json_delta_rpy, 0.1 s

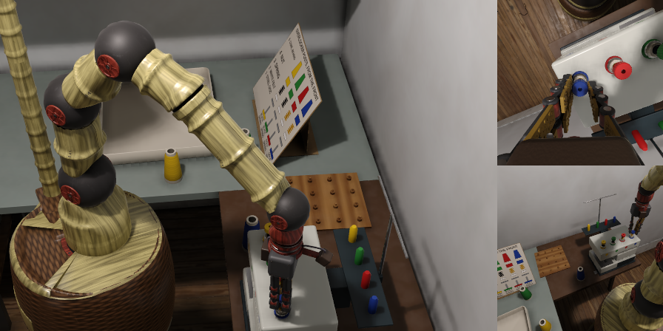R 317 -405 272, 0 1 -100, 68 74 1, 24. Base. Camera -168 -1185 1521, 33 65 -69, 89 -46 0

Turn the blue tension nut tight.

{"arm": {"grip": 0.30}}
